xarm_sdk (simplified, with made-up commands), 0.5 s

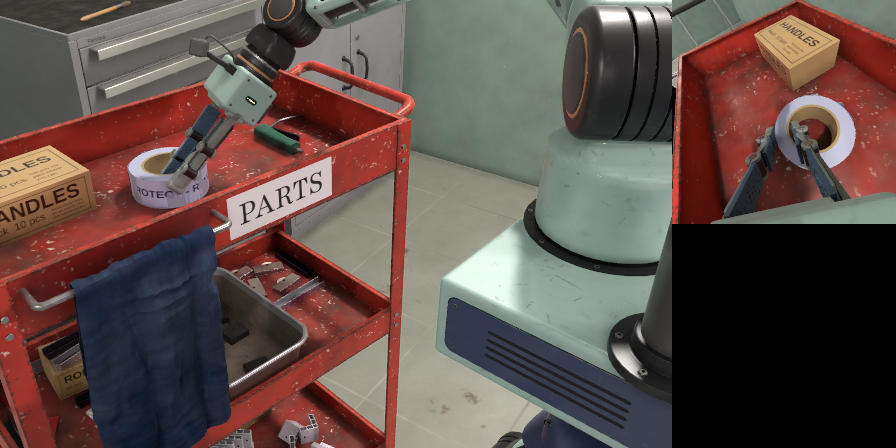R 641 44 854, 24 65 -72, 93 -37 -1, 26. Camera -161 572 1339, 58 -63 -53, -74 -67 -1
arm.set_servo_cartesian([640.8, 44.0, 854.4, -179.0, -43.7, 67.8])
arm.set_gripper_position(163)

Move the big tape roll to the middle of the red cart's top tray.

arm.set_servo_cartesian([640.7, 44.0, 854.5, -179.0, -43.8, 67.8])
arm.set_gripper_position(355)
